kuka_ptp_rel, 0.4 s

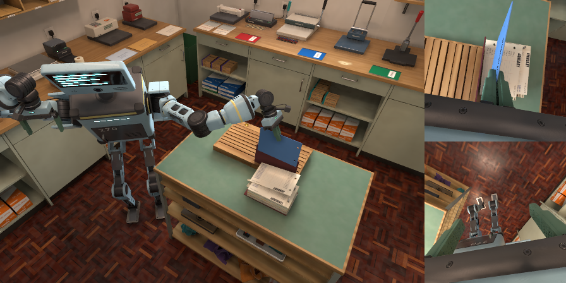R joints 164 40 -85 98 -49 115 -111, 382 -202 434, 0 0 -100, 0 -100 0, 110. L joints 129 26 68 70 -65 -92 -48, 423 785 285, 40 34 -85, 70 -71 5, 1. Torso joints 370. Base. Camera 1313 334 1166, -72 11 -69, 15 99 0

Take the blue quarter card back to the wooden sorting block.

L: PTP_REL {A1 1.02, A2 -0.50, A3 -3.74, A4 -1.33, A5 -2.99, A6 -1.00, A7 3.87}
L: GRIP(0.2)
